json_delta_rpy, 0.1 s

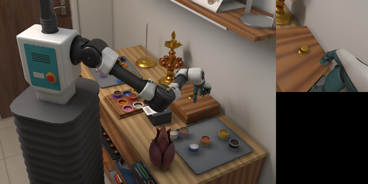R 427 -598 938, 0 0 -100, 94 -33 0, 63, tips 15 8 125, 23 86 126, 7 86 125, -10 40 66, -21 39 59. Base. Camera -1040 -696 1924, 79 24 -56, 30 -95 2

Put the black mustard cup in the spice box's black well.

{"arm": {"position": {"x": -0.6, "y": -15.9, "z": 0.0}, "rotation": {"roll": 0.2, "pitch": 0.0, "yaw": -3.3}, "grip": 0.67}}
